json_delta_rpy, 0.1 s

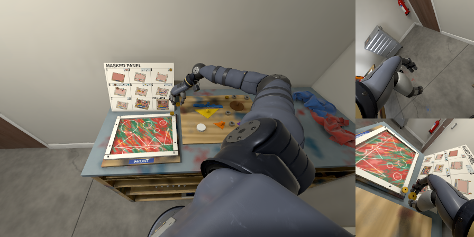R 495 -463 984, -1 0 -100, 74 67 -1, 19, tips 15 29 124, 24 63 125, 6 64 125, -10 42 56, -22 42 51. L 542 403 1184, -7 -3 -100, -85 -52 7, 52, tips 15 -13 124, 24 -80 125, 6 -80 125, -10 -40 66, -21 -40 59. Base. Head -46 49. Camera 104 -57 1498, 46 -47 -75, -72 -70 0

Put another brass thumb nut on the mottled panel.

{"right": {"position": {"x": 22.7, "y": 17.6, "z": -0.1}, "rotation": {"roll": -0.1, "pitch": -0.1, "yaw": -5.9}, "grip": 0.05}}
